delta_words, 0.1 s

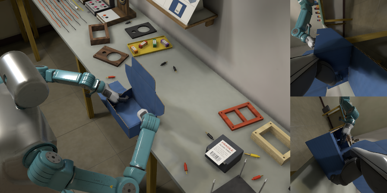R 12 1141 953, 33 88 34, -53 -13 84, 38, tips 15 23 125, 21 78 126, 4 74 126. L -115 1159 1132, 65 59 47, -59 0 81, 0, tips 9 -37 123, 20 -48 125, 4 -49 124. Base. Camera 1969, 0 71 70, 100 1 0

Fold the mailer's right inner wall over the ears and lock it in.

R right 9 down 13 near 3 cw 1 tipright 2 close 4t500504500i500499500m500499500 L down 12 away 1 tipaway 0t509469486i498519490m502507496 B500500500
